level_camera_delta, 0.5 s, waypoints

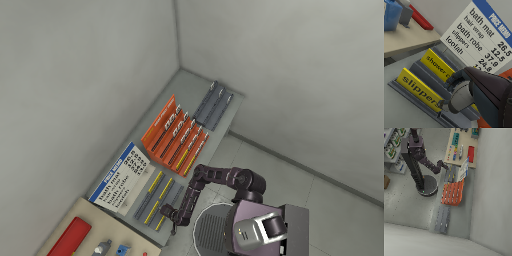R -168 1381 128, -12 99 7, -87 -14 48, 26, tips 12 20 105, 20 59 105, 6 59 105, -9 34 55, -18 33 50. Base. Camera 1483, -1 90 45, 100 1 0

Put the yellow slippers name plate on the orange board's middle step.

R500508500500500500501t500500500i500500500m500500500r500500500l500500500 B500500500
